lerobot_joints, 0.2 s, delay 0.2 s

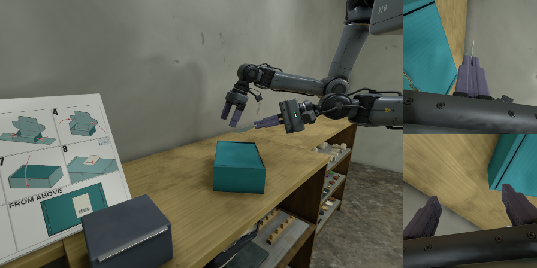R joints 7 1 -3 100 -17 -85 -1, 534 -199 164, 36 3 -93, -35 93 -11, 94. L joints -1 20 -62 107 51 -23 -100, 444 28 199, 93 -18 -31, 24 -32 91, 0. Torso joints 719. Base. Camera 553 663 349, 11 -96 -28, -99 -11 -1
{"right_j1.pos": 6.6, "right_j2.pos": 0.7, "right_j3.pos": -3.4, "right_j4.pos": 99.8, "right_j5.pos": -17.0, "right_j6.pos": -85.2, "right_j7.pos": -0.9, "right_grip.pos": 100, "left_j1.pos": -1.4, "left_j2.pos": 20.0, "left_j3.pos": -62.5, "left_j4.pos": 107.3, "left_j5.pos": 50.7, "left_j6.pos": -23.4, "left_j7.pos": -99.6, "left_grip.pos": 0, "t1.pos": 718.7, "forward.pos": 0.0, "left.pos": 0.0, "turn_left.pos": 0.0}

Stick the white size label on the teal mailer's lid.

{"right_j1.pos": 6.3, "right_j2.pos": 0.0, "right_j3.pos": -2.6, "right_j4.pos": 100.1, "right_j5.pos": -18.1, "right_j6.pos": -85.3, "right_j7.pos": -2.2, "right_grip.pos": 100, "left_j1.pos": -2.4, "left_j2.pos": 15.4, "left_j3.pos": -64.8, "left_j4.pos": 104.6, "left_j5.pos": 53.5, "left_j6.pos": -22.2, "left_j7.pos": -103.6, "left_grip.pos": 0, "t1.pos": 718.7, "forward.pos": 0.0, "left.pos": 0.0, "turn_left.pos": 0.0}
